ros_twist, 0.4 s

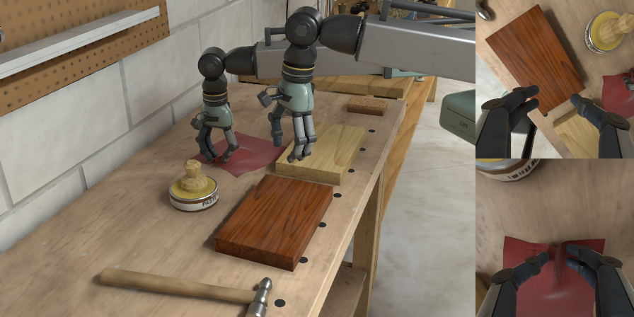R 660 -474 24, 1 -1 -100, 56 -83 1, 25, tips 0 -17 144, 12 25 146, -12 25 146. L 591 -215 153, 11 -7 -99, 17 -98 8, 48, tips 0 33 146, 12 -32 147, -12 -32 147. Camera 969 612 615, -28 -84 -47, -94 34 -5

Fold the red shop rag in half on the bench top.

right_twist: {linear: {x: 0.000, y: -0.001, z: 0.002}, angular: {x: 0.00, y: 0.00, z: 0.00}}
right_gripper: {position: 0.024}
right_thumb: {thumb_x: 0.000, thumb_y: 0.000, thumb_z: 0.000}
right_index: {index_x: 0.000, index_y: 0.000, index_z: 0.000}
right_middle: {middle_x: 0.000, middle_y: 0.000, middle_z: 0.000}
left_twist: {linear: {x: 0.000, y: 0.000, z: 0.000}, angular: {x: 0.00, y: 0.00, z: 0.00}}
left_gripper: {position: 0.048}
left_thumb: {thumb_x: 0.000, thumb_y: 0.000, thumb_z: 0.000}
left_index: {index_x: 0.000, index_y: 0.000, index_z: 0.000}
left_middle: {middle_x: 0.000, middle_y: 0.000, middle_z: 0.000}
